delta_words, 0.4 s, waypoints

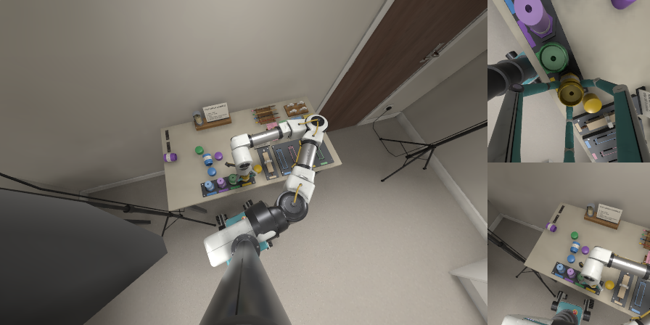R 2 940 278, 3 100 3, 63 -4 77, 46, tips 0 -25 198, 26 18 199, -26 17 199. Camera 1015, 0 93 36, 100 0 0

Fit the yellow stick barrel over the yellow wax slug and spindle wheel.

R left 1 down 14 tipaway 0 close 15t500531490i450474476m550475476
